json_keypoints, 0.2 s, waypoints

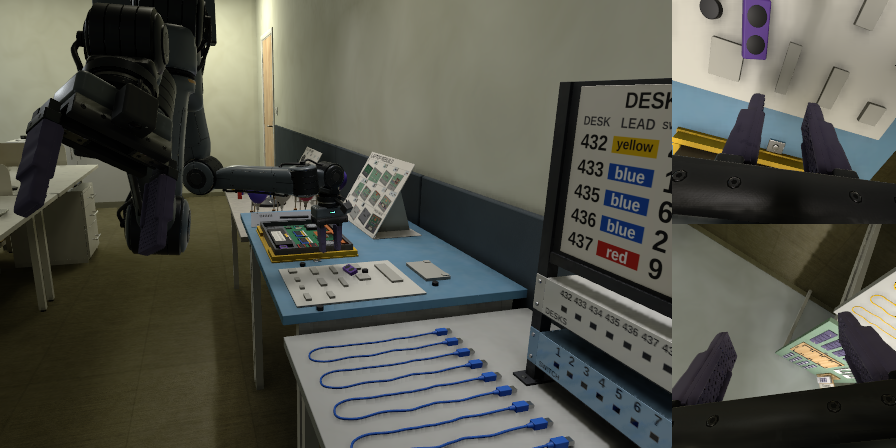R -13 -706 389, -10 -67 -74, 75 43 -49, 94. L 425 166 74, 3 1 -100, -99 -13 -3, 36. Base. Camera 68 -1143 490, 27 93 -25, 96 -27 1
{"right": {"points": [-0.9, -626.2, 477.6, -56.2, -730.7, 417.2, 29.8, -681.6, 360.8]}, "left": {"points": [421.9, 165.6, 193.5, 397.5, 162.9, 72.8, 452.9, 169.9, 74.3]}, "base": [0.0, 0.0, 0.000]}

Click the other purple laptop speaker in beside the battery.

{"right": {"points": [-1.4, -626.4, 477.8, -56.6, -731.0, 417.2, 29.4, -681.7, 361.0]}, "left": {"points": [423.7, 123.8, 188.7, 419.7, 123.4, 65.5, 473.8, 132.0, 76.4]}}
